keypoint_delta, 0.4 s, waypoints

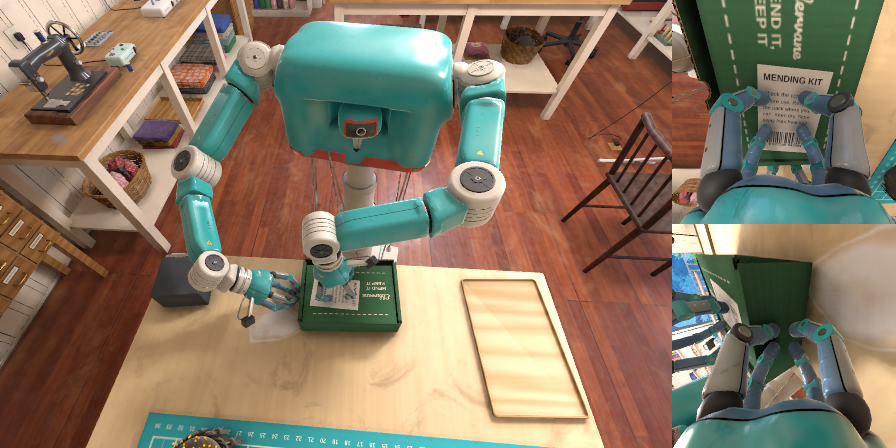R -122 729 305, 78 62 -1, -43 56 71, 19, tips 0 -16 123, 17 0 123, 0 16 123, -16 0 123. L -9 689 308, 14 99 -4, 69 -13 -71, 46, tips 0 30 123, 29 0 123, 0 -30 123, -30 0 123. Base. Camera 1683, -2 81 58, 100 2 0

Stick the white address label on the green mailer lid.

R501501499501497497498502503t500495502i500500500m500500500r501500500 L475507503511497490493501508i501500500m500487503r494500502 B500500500
